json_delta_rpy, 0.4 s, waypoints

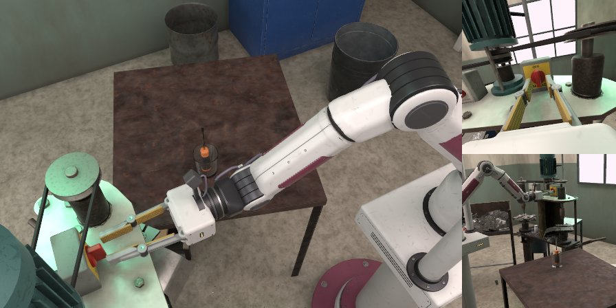R 200 769 423, 0 100 0, 100 0 3, 34. Camera -164 711 1107, 53 -26 -81, -44 -90 -1

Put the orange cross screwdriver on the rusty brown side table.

{"arm": {"position": {"x": 26.2, "y": -158.8, "z": -1.0}, "rotation": {"roll": -12.7, "pitch": 3.9, "yaw": -5.3}, "grip": 0.31}}
